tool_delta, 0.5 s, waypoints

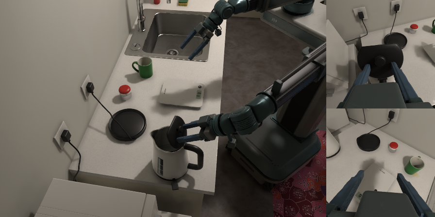R 75 790 1008, -66 70 -28, -39 0 92, 80. L 37 779 544, -70 65 29, 38 0 92, 50. Camera 1038, -3 76 64, 100 4 0

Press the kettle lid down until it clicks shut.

R500500500 L516499556500484499500
